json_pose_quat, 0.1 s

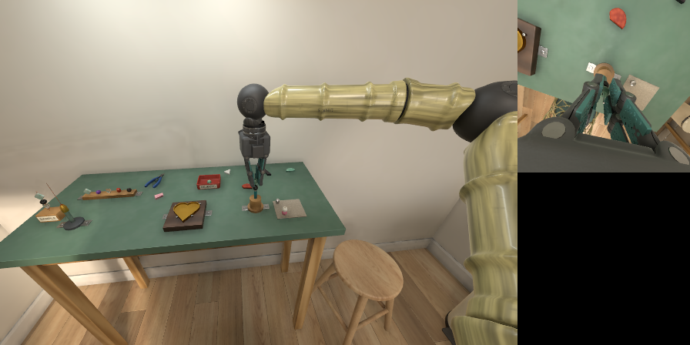R 657 -75 127, 0 0 -100, 9 -100 0, 13. Camera 139 -13 468, 84 -12 -53, -14 -99 0
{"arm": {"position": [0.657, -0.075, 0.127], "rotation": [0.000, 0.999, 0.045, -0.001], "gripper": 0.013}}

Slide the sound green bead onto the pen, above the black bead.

{"arm": {"position": [0.657, -0.076, 0.122], "gripper": 0.009}}
